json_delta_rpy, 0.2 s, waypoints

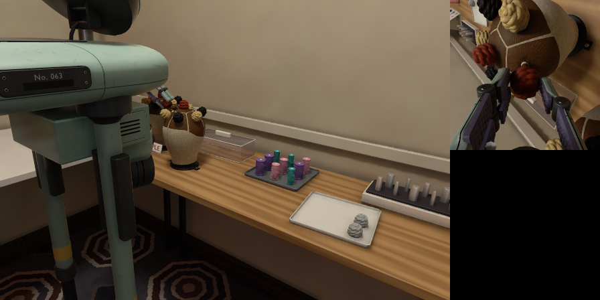R 677 348 254, 24 -72 -65, -11 65 -76, 38. Base. Camera -214 -633 518, 75 56 -34, 61 -79 3

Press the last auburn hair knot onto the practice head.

{"arm": {"position": {"x": 0.7, "y": -8.3, "z": -6.0}, "rotation": {"roll": 0.3, "pitch": -0.3, "yaw": -0.3}, "grip": 0.22}, "base": {"forward": -0.3, "left": 0.1, "turn_left": 0.0}}
